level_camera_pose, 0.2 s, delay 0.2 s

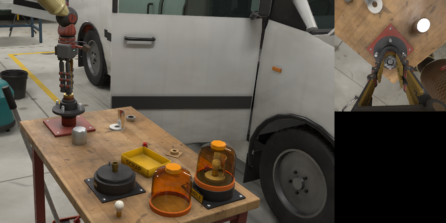R -365 544 1684, 1 100 0, -19 0 -98, 31. Camera 723, 2 35 94, 100 -7 0
R409636671501600500481500402031

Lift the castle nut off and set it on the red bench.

R409635671501600500489500401020
